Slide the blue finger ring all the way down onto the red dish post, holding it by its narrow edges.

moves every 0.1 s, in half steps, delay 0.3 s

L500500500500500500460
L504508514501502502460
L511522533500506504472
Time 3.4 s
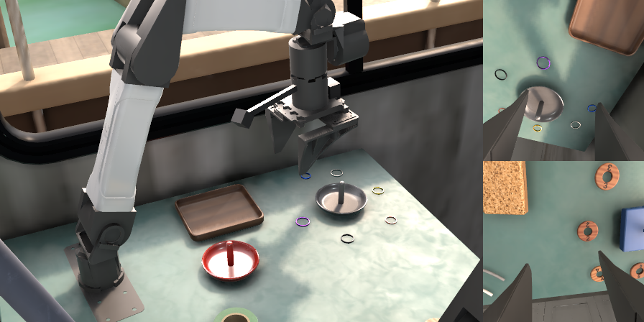C534 R585651350499600501454499589075 L516653479500600499453501588075

L521540562501510506500
L534560594501516506500
L545578620503520505500
L553588632505524501500
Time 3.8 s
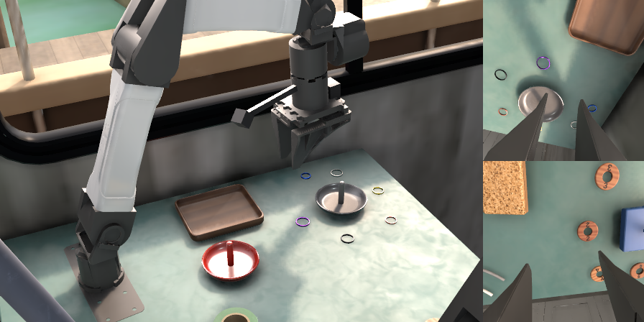C534 R585651350499600501454499589075 L517653480500600498453501588034

L555586624508524498500
L551580602510524494500
L535572572509520495500
L514568543503514501500
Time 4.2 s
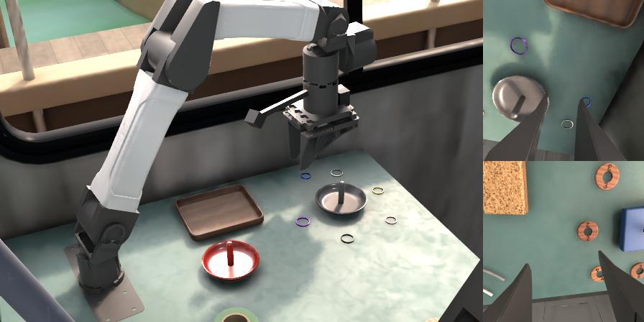C534 R585651350499600501454499589075 L522662493497600498458501591034

L504554526502510503500
hold
L498530513
hold
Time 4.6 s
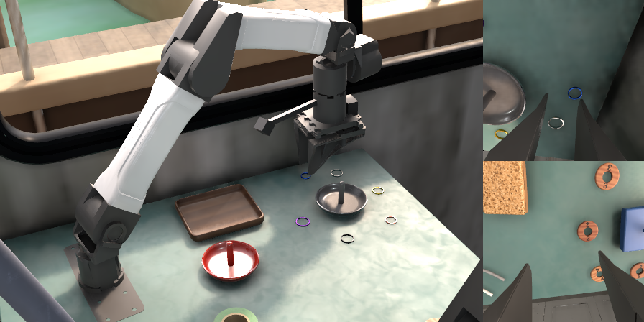C534 R585651350499600501454499589075 L526671501498600500465500594034

L495520510500502504500
L495512510499502503500
L496500512497502502500
L496496512496502500500
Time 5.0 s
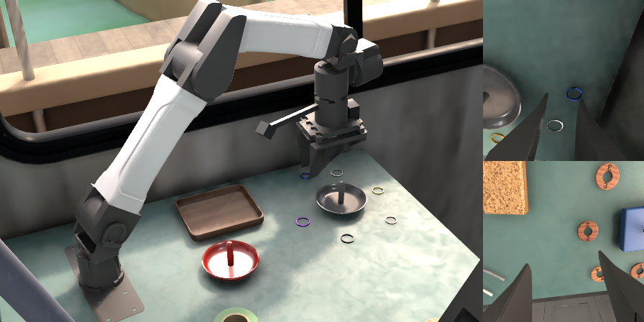C534 R585651350499600501454499589075 L527673502498600500466499594034

L496496509493500500500
L497506507
L498522504
L498532501
hold
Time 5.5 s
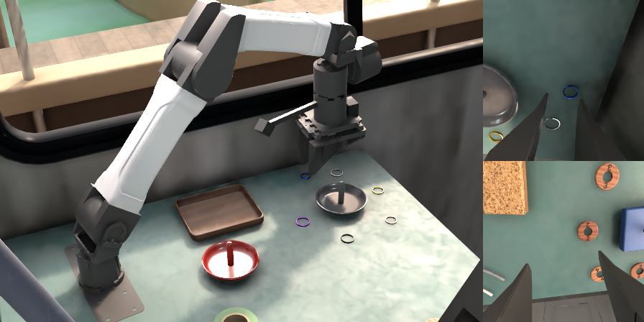C534 R585651350499600501454499589075 L527672503498600500466500594034

hold
hold
L497524502496502500500
L501518509500502496500
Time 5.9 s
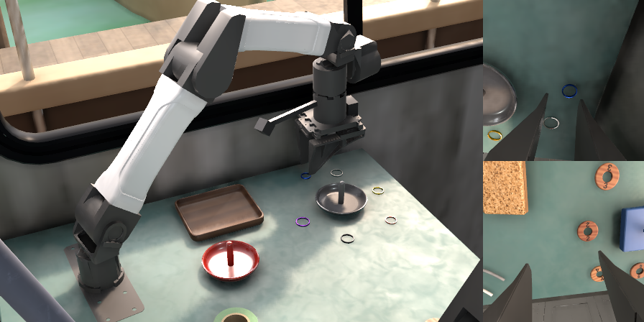C534 R585651350499600501454499589075 L527673503499600499466501594034

L502512515504502491500
L500514519
L497518518
L497526514500502496500
L495538508496502500500
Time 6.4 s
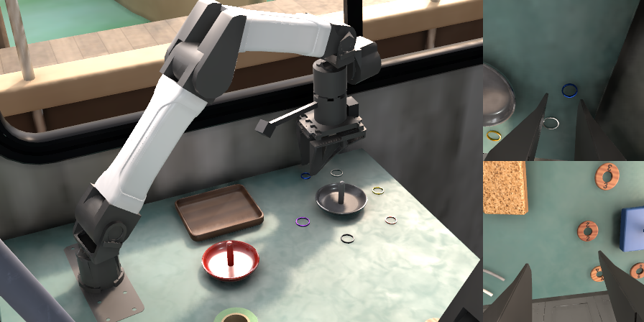C534 R585651350499600501454499589075 L527674504500600499466500594034

L494540501495502503500
L495540499493502504500
hold
L491538496
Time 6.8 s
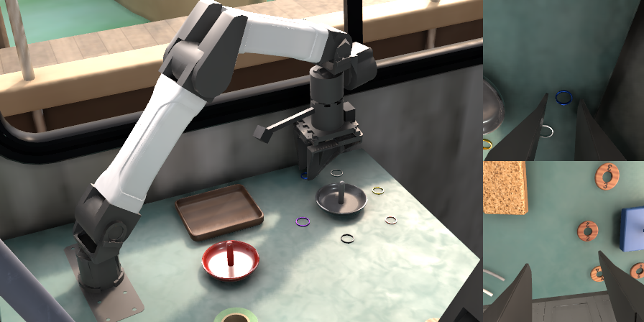C534 R585651350499600501454499589075 L526677505500600500466500594034

hold
hold
L491534496494502506466
hold
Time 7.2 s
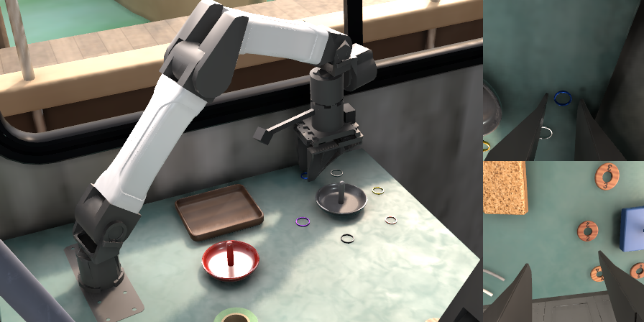C534 R585651350499600501454499589075 L526678506501600500467500594034

hold
hold
hold
hold
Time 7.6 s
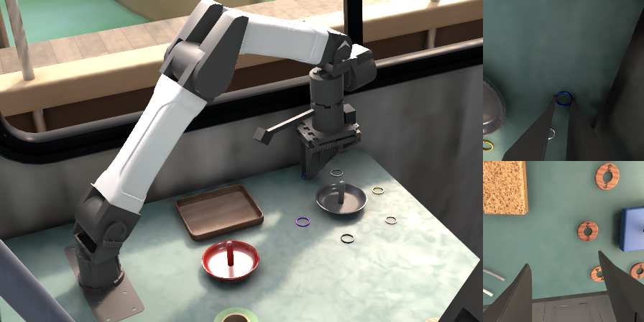C534 R585651350499600501454499589075 L527678505501600498467502594018

L498502489498500504500
L506468475501500502500
L505424462502500499500
L495382447503500498500
L478364422504502495500
L459358403506504491500
L436386384506506491500
L410434365500506500500
L400478355497506507500
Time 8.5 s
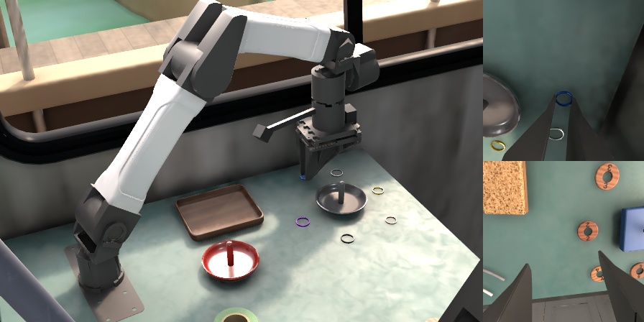C534 R585651350499600501454499589075 L526670499500600498468502595018

L404502359499506505500
L413506366500506500500
L420502369504506495500
L422498369504504491500
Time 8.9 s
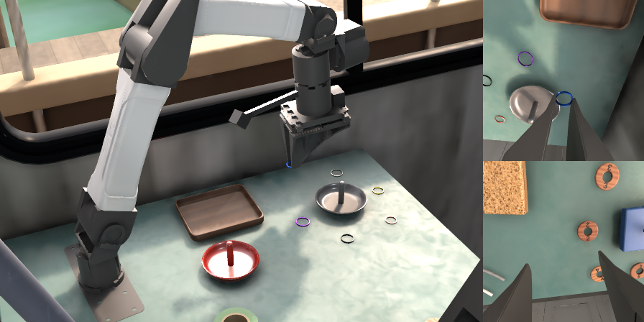C534 R585651350499600501454499589075 L517658484502600499472502596018

L423502371504504491500
L430504386
L443504406502496492500
L463506436
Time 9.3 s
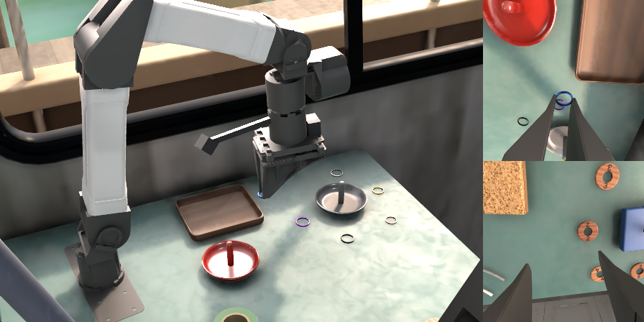C534 R585651350499600501454499589075 L504659465500600498478502598018

L479510459501492495500
L489520474502492499500
L493526485500494504500
L495526489501496506500
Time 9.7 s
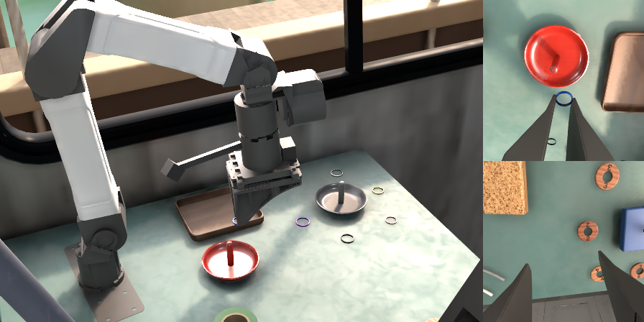C534 R585651350499600501454499589075 L494660450502600498482502598018

hold
hold
hold
L491518496500496507500
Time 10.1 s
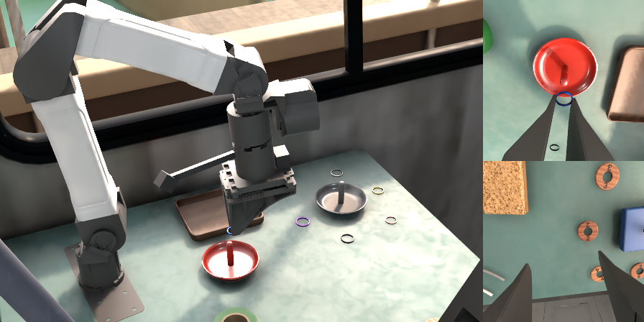C534 R585651350499600501454499589075 L493661447502600498479502598018

L485522495500494512500
L481524495499492514500
L481524495499492514500
hold
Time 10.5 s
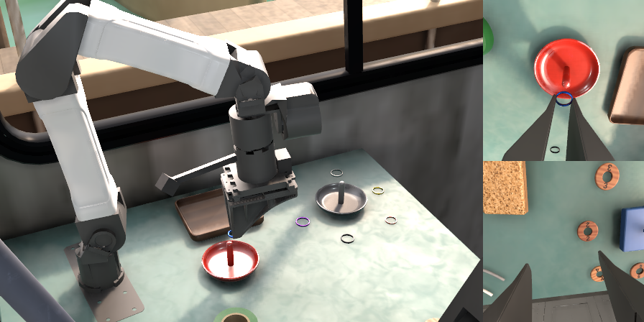C534 R585651350499600501454499589075 L493662447501600498479502598018

L489516497
L492512498
hold
L495512499
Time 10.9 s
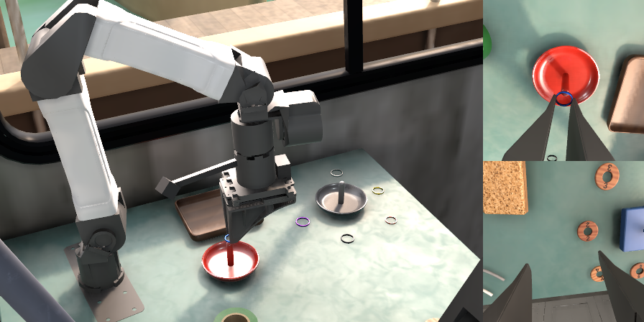C534 R585651350499600501454499589075 L492664447497600497477502597018

L498518501501502502500
L502526503502508499500
L505536504501508497500
L508546505
L505556504
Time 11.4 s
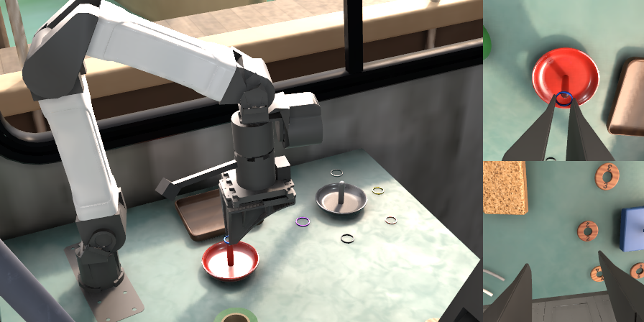C534 R585651350499600501454499589075 L491664446496600497476502597018

L504562502
L501562502500504500500
L499558503
L499550503500504500500
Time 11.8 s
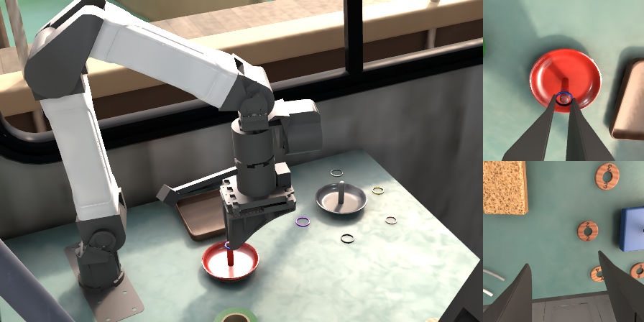C534 R585651350499600501454499589075 L492669447497600497478502597018

L501540502
hold
L501520502
hold
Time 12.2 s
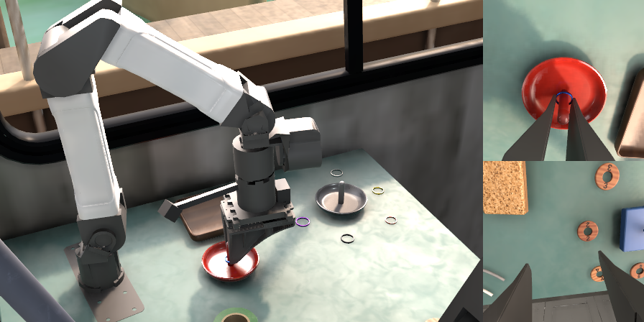C534 R585651350499600501454499589075 L491675447496600497478502598018

hold
L501516502501502502510
L501516502501502502506
hold
hold
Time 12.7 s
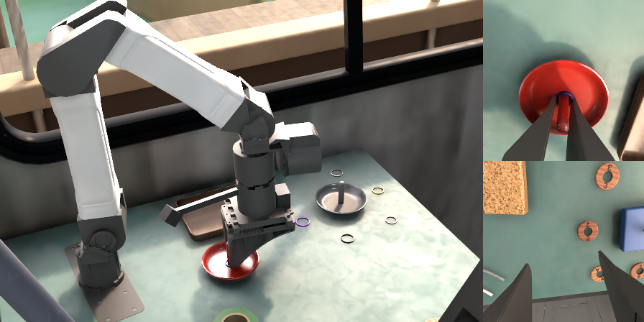C534 R585651350499600501454499589075 L491676447496600497478502598018

L502504503500502500500
L505482504502502499500
L505452504501502497515
L505418504
L506386506502502496500
L503364505
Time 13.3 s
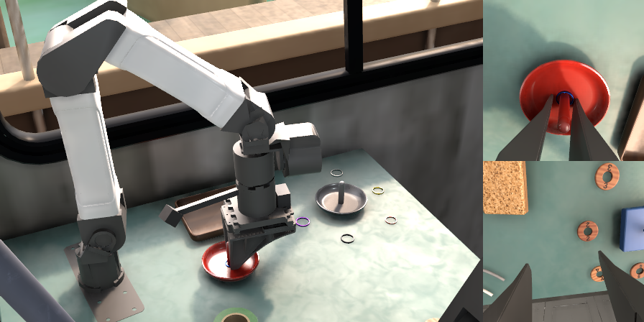C534 R585651350499600501454499589075 L491677447496600497478502598024

L493368504
L481390500
L472420501
hold
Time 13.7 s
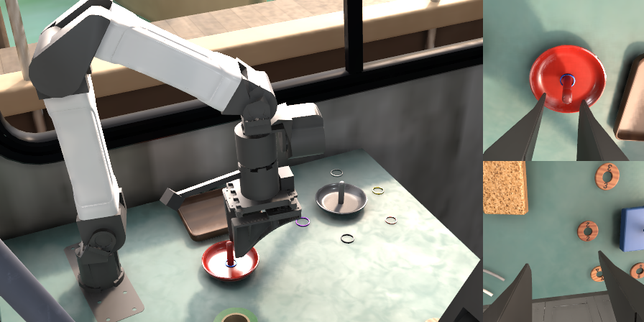C534 R585651350499600501454499589075 L494667447499600497479502598039

hold
hold
hold
hold
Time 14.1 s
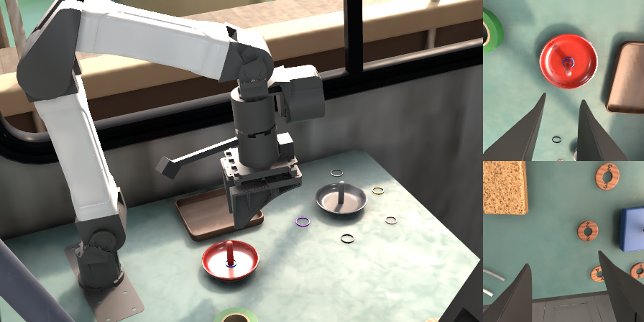C534 R585651350499600501454499589075 L493655447499600497479502598039

hold
L505486504
hold
hold
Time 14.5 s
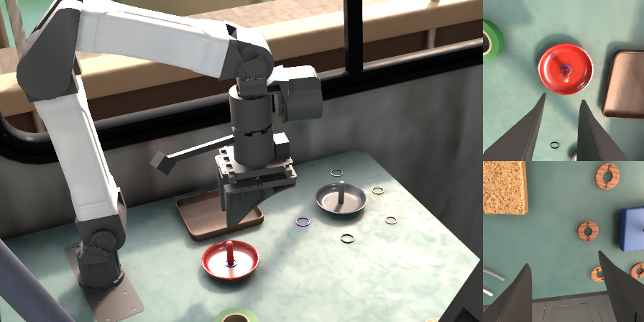C534 R585651350499600501454499589075 L491654447496600497479502598039

hold
hold
hold
hold
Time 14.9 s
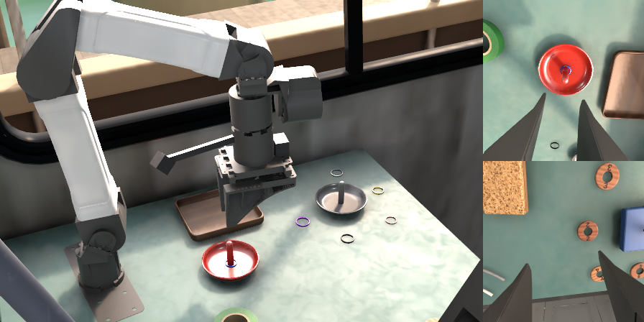C534 R585651350499600501454499589075 L491654447495600497479502598039

hold
hold
hold
hold
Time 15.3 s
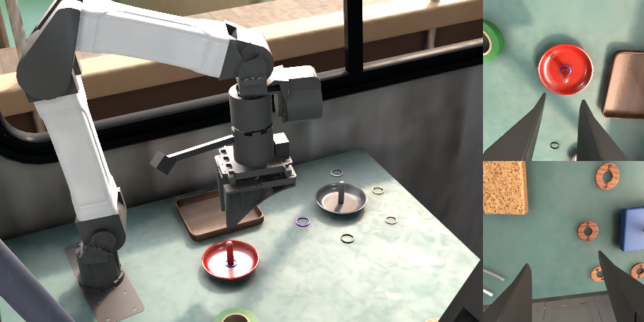C534 R585651350499600501454499589075 L491654447495600497479502598039

done
